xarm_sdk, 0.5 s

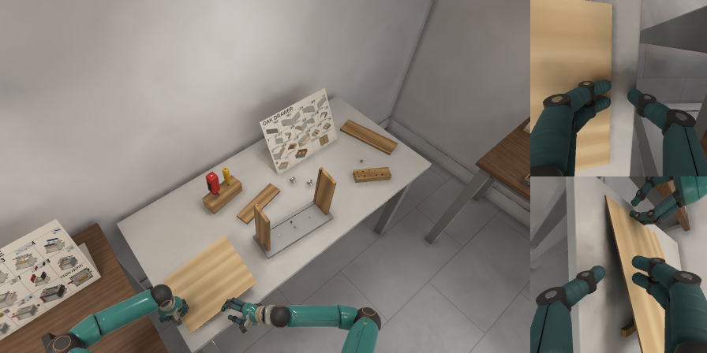R 386 59 54, 31 79 -53, 57 29 77, 32, tips 0 -25 146, 12 24 147, -12 24 147. L 415 266 20, 0 0 -100, -45 89 0, 19, tips 0 19 145, 12 -17 146, -12 -17 146. Base. Camera 8 -53 1403, 60 -7 -80, -13 -99 -2
right.set_servo_cartesian([385.9, 58.8, 53.7, 124.6, -21.4, 144.8])
right.set_gripper_position(216)
right.move_thumb(0.0, -25.2, 145.7)
right.move_index(11.5, 23.9, 146.5)
right.move_middle(-11.5, 24.1, 146.8)
left.set_servo_cartesian([415.3, 265.6, 20.5, 179.8, 0.1, -153.1])
left.set_gripper_position(129)
left.move_thumb(0.0, 19.3, 145.5)
left.move_index(11.5, -16.9, 146.2)
left.move_middle(-11.5, -17.0, 146.1)
base.move(0.0, 0.0, 0.0)

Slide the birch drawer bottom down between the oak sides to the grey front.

right.set_servo_cartesian([397.9, 62.9, 47.3, 124.6, -21.4, 145.2])
right.set_gripper_position(217)
right.move_thumb(0.0, -25.0, 145.0)
right.move_index(11.5, 23.6, 146.4)
right.move_middle(-11.5, 24.2, 146.7)
left.set_servo_cartesian([414.2, 266.2, 18.3, 179.6, 0.1, -153.1])
left.set_gripper_position(149)
left.move_thumb(0.0, 19.1, 146.0)
left.move_index(11.5, -19.5, 147.0)
left.move_middle(-11.5, -20.1, 147.1)
